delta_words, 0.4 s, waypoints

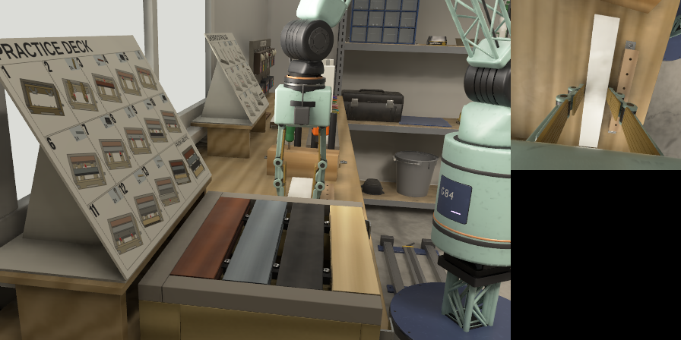R 110 359 1061, 0 100 1, 99 0 -14, 60. Base. Camera 388, 1 28 96, 100 -3 0

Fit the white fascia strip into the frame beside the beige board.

R right 1 down 3 away 1 tipaway 0 open 1 B500500500
